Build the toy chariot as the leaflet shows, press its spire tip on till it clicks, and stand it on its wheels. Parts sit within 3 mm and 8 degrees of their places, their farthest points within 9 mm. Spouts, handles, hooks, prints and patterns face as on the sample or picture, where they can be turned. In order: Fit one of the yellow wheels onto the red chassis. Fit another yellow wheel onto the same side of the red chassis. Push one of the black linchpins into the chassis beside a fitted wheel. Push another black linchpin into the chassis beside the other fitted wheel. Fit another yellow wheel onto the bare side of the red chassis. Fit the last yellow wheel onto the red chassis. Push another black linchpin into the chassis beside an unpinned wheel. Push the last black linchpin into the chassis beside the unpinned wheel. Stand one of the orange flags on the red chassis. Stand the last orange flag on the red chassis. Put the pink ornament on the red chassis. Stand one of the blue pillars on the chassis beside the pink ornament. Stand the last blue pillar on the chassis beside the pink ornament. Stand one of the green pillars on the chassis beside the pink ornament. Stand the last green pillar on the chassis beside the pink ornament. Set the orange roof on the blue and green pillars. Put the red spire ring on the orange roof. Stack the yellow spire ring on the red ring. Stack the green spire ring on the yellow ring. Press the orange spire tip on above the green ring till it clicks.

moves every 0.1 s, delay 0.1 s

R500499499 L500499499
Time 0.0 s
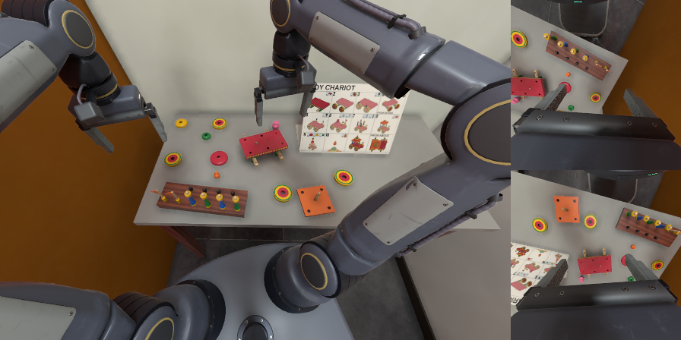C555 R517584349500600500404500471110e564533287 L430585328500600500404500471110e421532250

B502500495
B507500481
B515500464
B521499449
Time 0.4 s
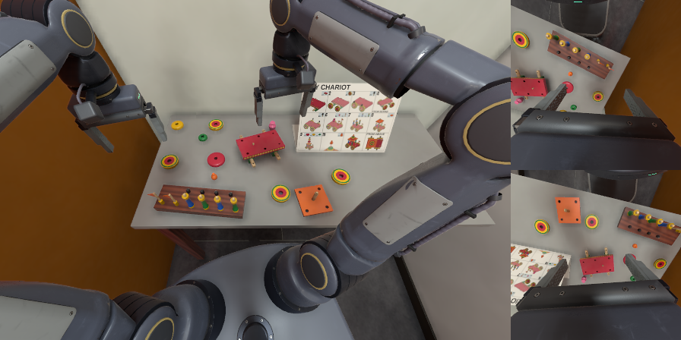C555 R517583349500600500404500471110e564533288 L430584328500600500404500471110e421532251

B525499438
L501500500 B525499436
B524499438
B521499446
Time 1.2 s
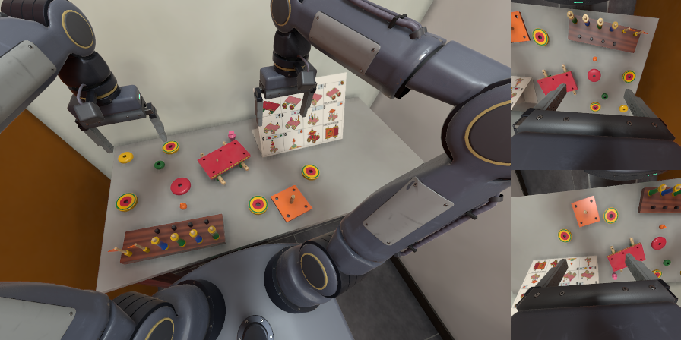C555 R517584348500600500404500471110e564533287 L430585328500600500404500471110e421532249

hold
hold
hold
R499506496500498500481 L502505502502499497480
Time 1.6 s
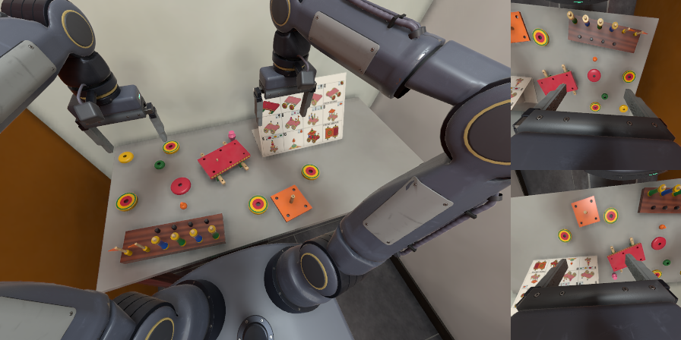C555 R517584349500600500404500471110e564533287 L430585328500600500404500471110e421532250

R497513492500495500500 L504512504504498493500
R493524487500490500500 L507524509507497487500
R490535483500486500500 L511534515510496481500
R487546478500482500500 L514543520513494475500
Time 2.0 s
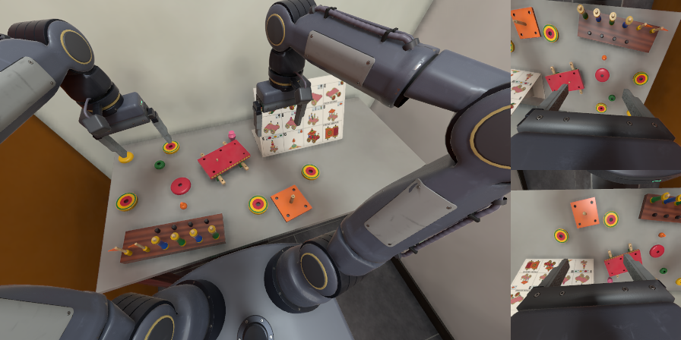C555 R514592345500600499408500461096e565533286 L433592331514599507406516469096e420532249

R485553474500480500500 L516548524515493471500
R485554474501479500500 L515549524515493470500
R486554474500479501500 L514548524515492470500
R486556475500480501500 L514548525516492470500
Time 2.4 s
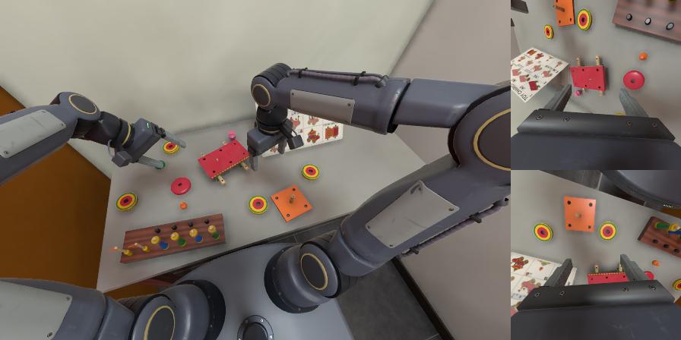C555 R509612336501600500421501438091e565533286 L439610340547584526422553468090e416534252

R487555478500482500500 L513547524516492471500
R490557482500485500500 L511548524515492471500
R493557486500490501500 L510545522514492473500
R496552492500495501500 L509538518512493479500
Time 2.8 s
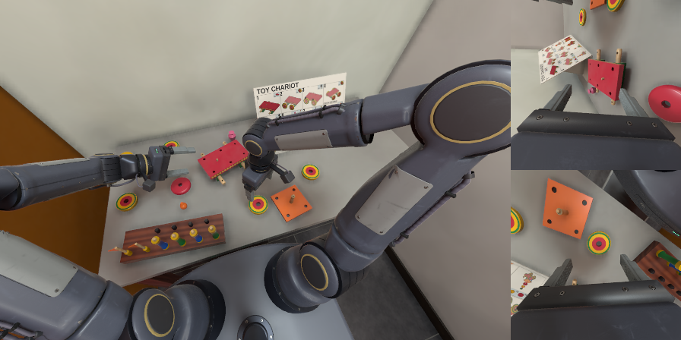C555 R503640326500600500442500418091e560534295 L445634352574545550461589477090e401546268

R499545496 L509532515510495484500
R500533498 L508523510506497490500
R501521499 L506514505
R501509500 L504505501501500499500
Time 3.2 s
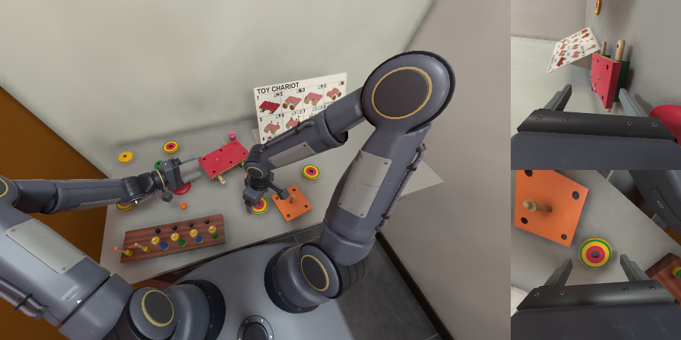C555 R503657324500600499445500417091e552538308 L448646358577523559482597486090e387568281

R501503500 L502502500
hold
hold
R500499499
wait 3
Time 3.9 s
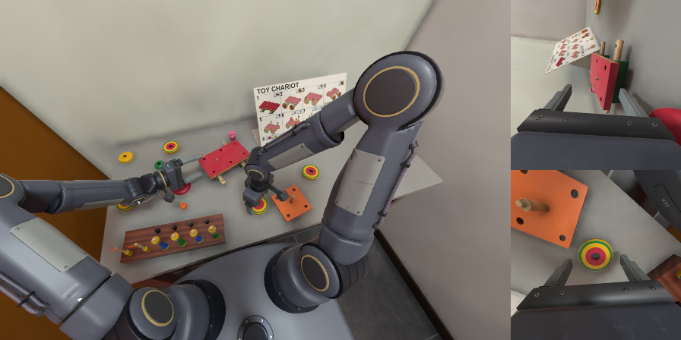C555 R502659325500600500444500417091e550539310 L448648358578523559482597486090e386570282

hold
L501499499
R501499499
L501498499
hold
L501499499
R501499499
L501500499
hold
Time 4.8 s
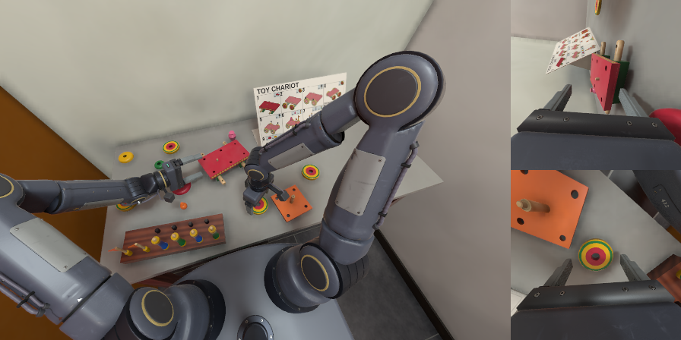C555 R503659325500600500444500417091e550539310 L449647358578523559482597486090e386570282

L502501500
L505502502
L507502505
L509502506500501500500
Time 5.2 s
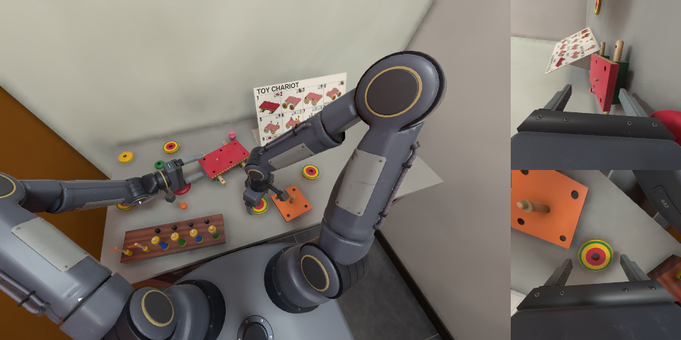C555 R503659325500600500444500417091e550539310 L450648359578523559482597486090e386571283

L511501507
L510500506
L509499506
L507499504
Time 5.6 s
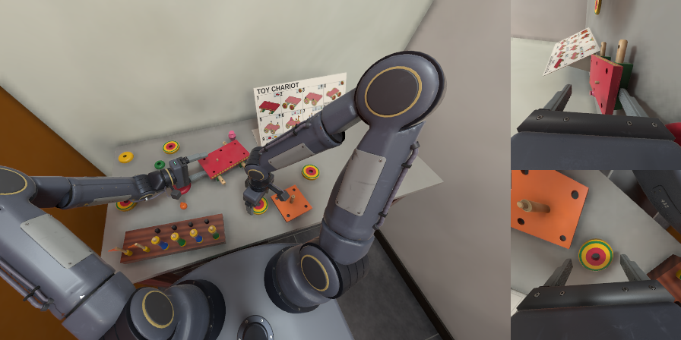C555 R503659325500600500444500417091e550539310 L454649362578523558482597486090e387572286

L504499502500500500460
L502499500500500500460
L501499500500500500460
L502498500500500500460
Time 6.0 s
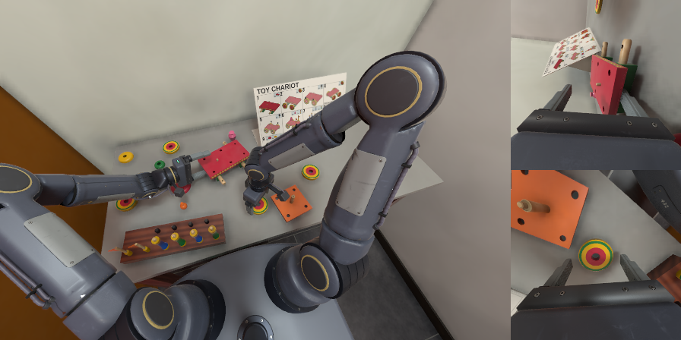C555 R503659325500600500444500417091e550539310 L455649363578523558482597486088e388573287

L502497500501500500460
L502497500501500500460
L501498500500500500460
L501499500500500500460
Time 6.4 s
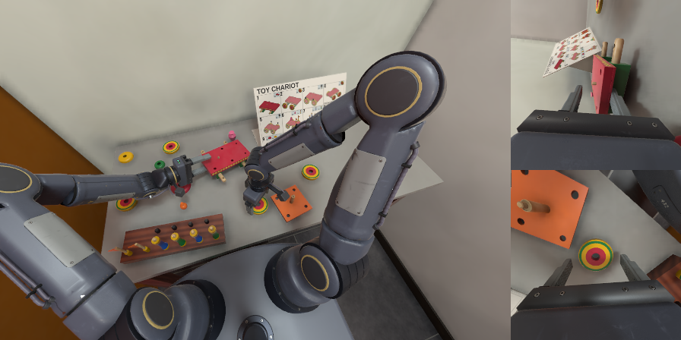C555 R503659325500600500444500417091e550539310 L456648363578522558482597487050e388573287

L501499499500500500465
hold
hold
hold
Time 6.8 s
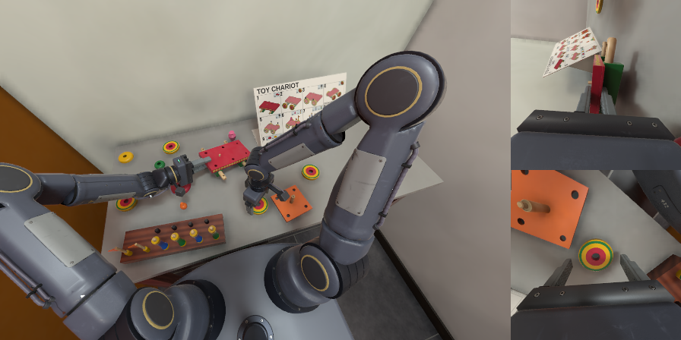C555 R503659325500600500444500417091e550539310 L456648364578522558482597487017e388573287

hold
R501502499 L500496499499500499500
R501505499 L500492500498500498500
R500508499500499500500 L499488502495502494500
R500510499 L497485506492503488500
R501512499 L495484509487504483500
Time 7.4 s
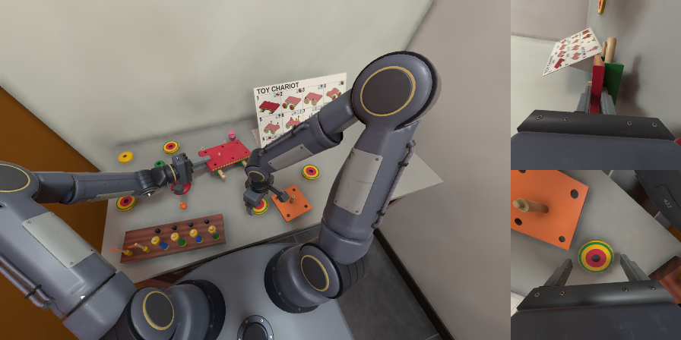C555 R503661325500600500445500417091e549540311 L456646364580523556485597482017e389571287

R501511499 L494484511482505479500
R501507499 L494484512479506478500
R500503499 L494486512477507479500
L494487511477507480500
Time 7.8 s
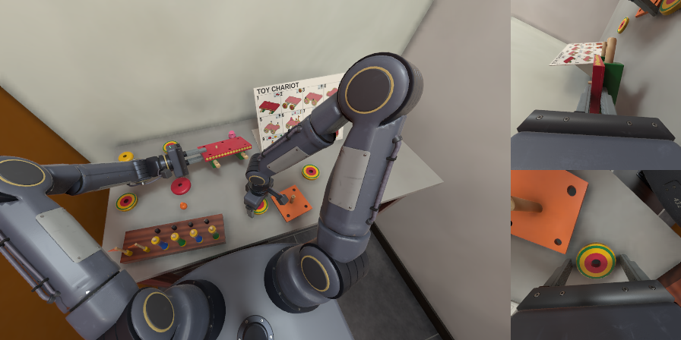C555 R503665324500600500445500416091e546542314 L453640369589513544508590457017e392573291

L495489510479507482500
L496491507485505487500
L497493505490504491500
L499495502495502494500
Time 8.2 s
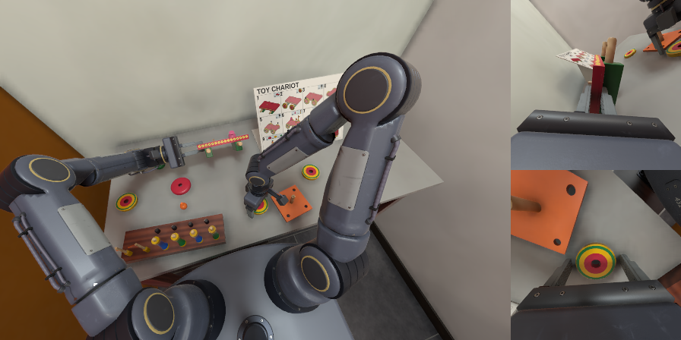C555 R503666324500600500445500416091e546542314 L451636373595503532521569430017e394580297

hold
hold
R501500500501500500470
L501498499501500498500
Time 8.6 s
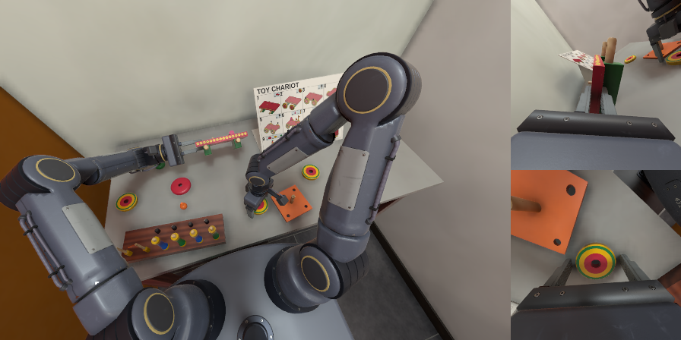C555 R503666324500600500445500416091e546542314 L450635374595501530522564427017e394582298

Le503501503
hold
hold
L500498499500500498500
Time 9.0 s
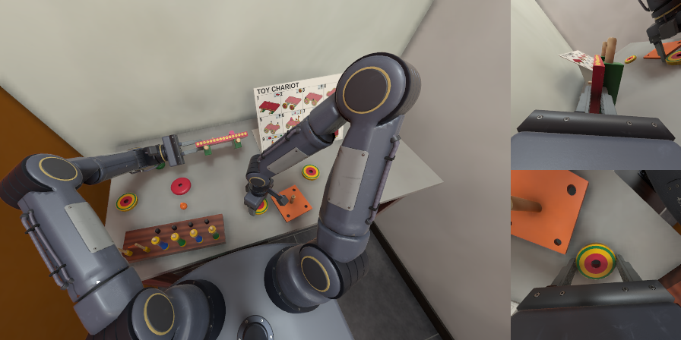C555 R503666325500600500445500416073e545542314 L450635374595500530523565427017e395581299

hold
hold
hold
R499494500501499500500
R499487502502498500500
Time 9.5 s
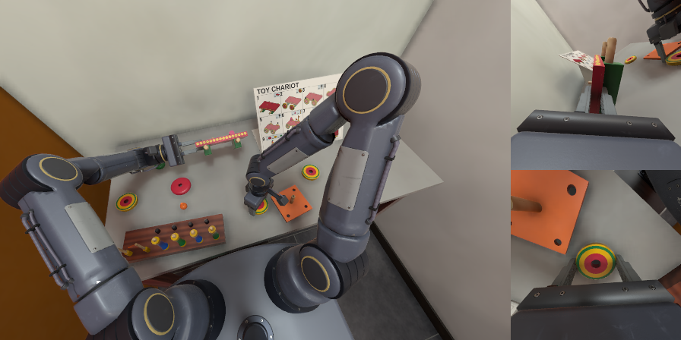C555 R503666325500600500445500416072e545542314 L450635374595500530523564427017e395582299

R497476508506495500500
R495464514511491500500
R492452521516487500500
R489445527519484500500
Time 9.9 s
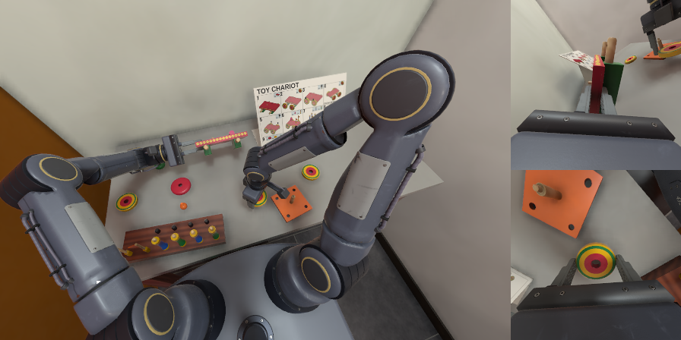C555 R501653329499599512454511412073e550538307 L450635374595500530523564427017e395582299

R487444531521483500500
R485446535522482500500
R482450540522482500500
R481457543521483500500
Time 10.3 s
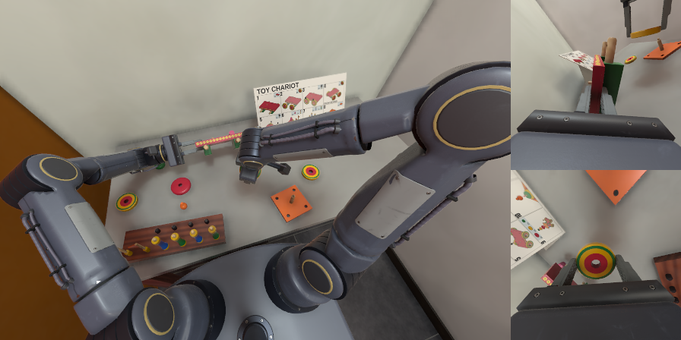C555 R495630344492591542478539411072e558533293 L450635374595500530523564427017e395582299

R482470540518486500500
R484481536515488500500
R488493526510492500500
R493500517506496500500
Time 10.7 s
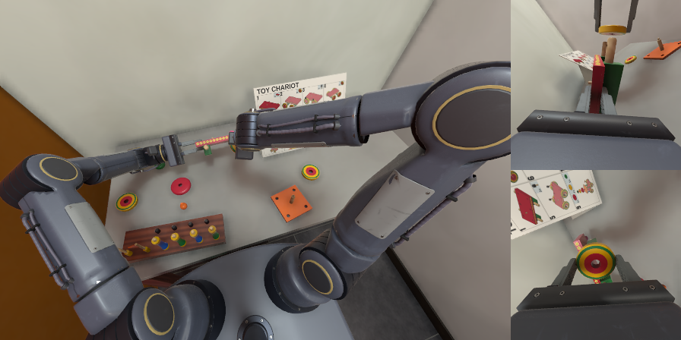C555 R487618361482578560495560420072e558533292 L450635374595500530523564427017e395582299

R497501507
hold
hold
R501500499
hold
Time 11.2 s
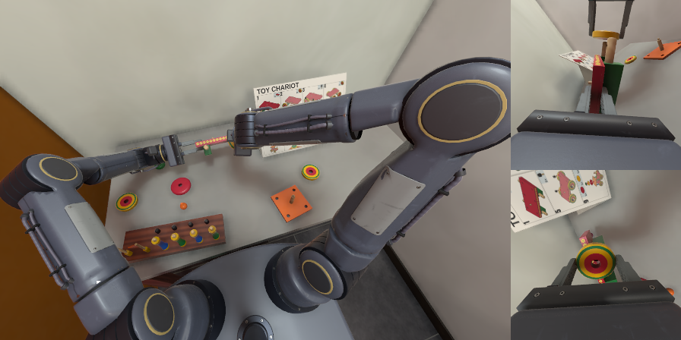C555 R486619364481576562497562422072e556533295 L450635374595500530523564427017e395582299

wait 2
R500500499
R500502500
R499503502500499501500
R499504503
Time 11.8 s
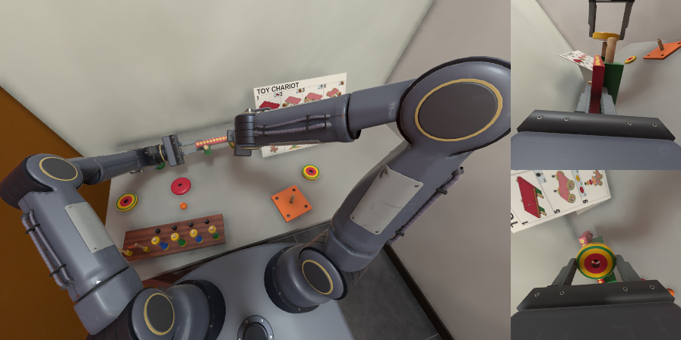C555 R486620364481576562497562422072e555534296 L450635374595500530523564427017e395582299

R499503502
R499503502
R500503502
R500503502
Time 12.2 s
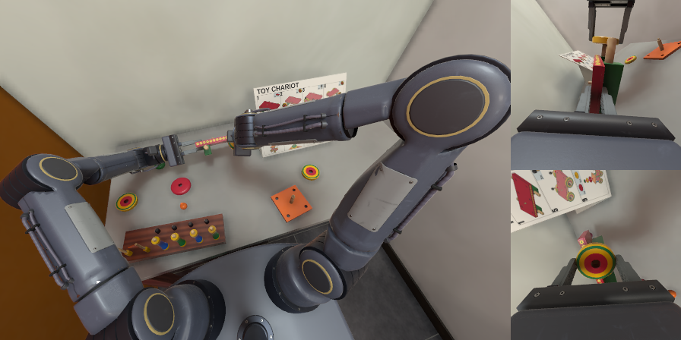C555 R485622366480576561497562422072e554534297 L450635374595500530523564427017e395582299

R499503502501500500500
R499503502
R499503502
R500503502
